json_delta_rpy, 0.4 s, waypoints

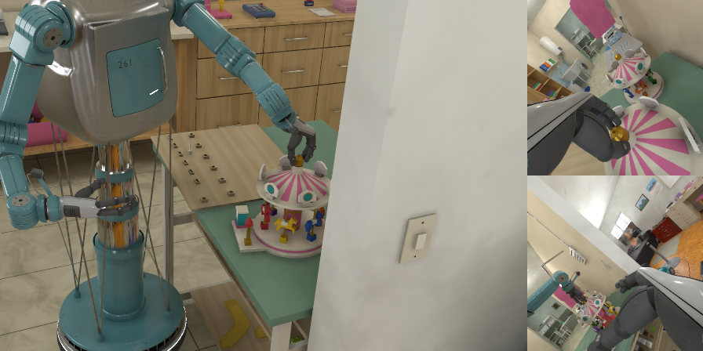R 347 -286 242, 6 100 6, 100 -6 -2, 96, tips 15 -12 123, 21 106 124, 4 106 125. L 592 159 255, 0 0 -100, -19 -98 0, 31, tips 15 -24 124, 21 -69 125, 4 -69 125. Base. Camera 1417 -1162 1084, -50 71 -50, 79 61 7

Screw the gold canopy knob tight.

{"right": {"position": {"x": 0.1, "y": 0.0, "z": 0.0}, "thumb": {"thumb_x": -0.5, "thumb_y": 0.4, "thumb_z": -0.4}, "index": {"index_x": 0.7, "index_y": 0.5, "index_z": 0.1}, "middle": {"middle_x": 0.0, "middle_y": -0.5, "middle_z": 0.0}}, "left": {"position": {"x": 0.0, "y": 0.0, "z": 0.2}, "rotation": {"roll": -0.1, "pitch": 0.0, "yaw": -0.1}, "grip": 0.22, "thumb": {"thumb_x": 0.0, "thumb_y": -4.0, "thumb_z": 0.0}, "index": {"index_x": 0.0, "index_y": 5.0, "index_z": 0.0}, "middle": {"middle_x": 0.0, "middle_y": 5.0, "middle_z": 0.0}}}
